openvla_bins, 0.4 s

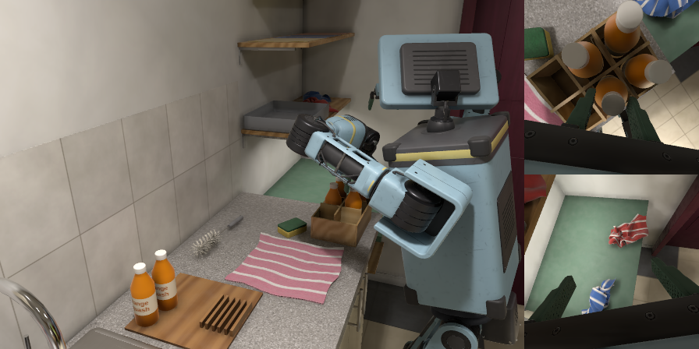R 522 -291 1760, 3 52 86, 100 -2 -2, 110. L 327 48 1467, -5 82 57, 96 -12 26, 46. Base. Camera 1659, -2 -93 -36

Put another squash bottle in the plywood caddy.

128 128 128 128 128 128 255 128 121 125 128 128 128 106 128 128 128
